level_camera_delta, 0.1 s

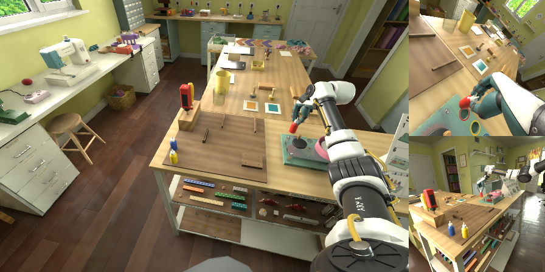R 420 494 629, 0 100 0, -10 0 100, 10, tips 15 33 124, 24 59 126, 6 56 125, -10 43 56, -22 42 51. Base. Head -23 42. Camera 617, 0 69 73, 100 0 0

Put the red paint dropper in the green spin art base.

R530515492500500500490t501513496i499493498m500494497r500500500l500500500 B500500500
